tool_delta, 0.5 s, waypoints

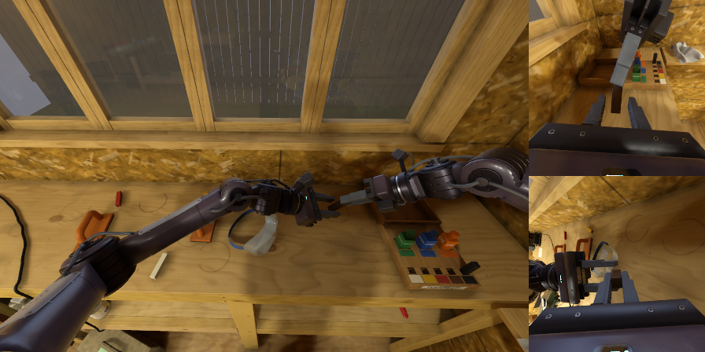R 225 435 364, -66 69 31, 75 62 22, 16. L 190 461 364, 89 40 19, 13 18 -97, 37. Base. Head 0 43. Camera 1645, 0 69 73, 100 0 0

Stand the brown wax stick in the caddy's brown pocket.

R499520445492499500497 L415442332536486467500 B500500500
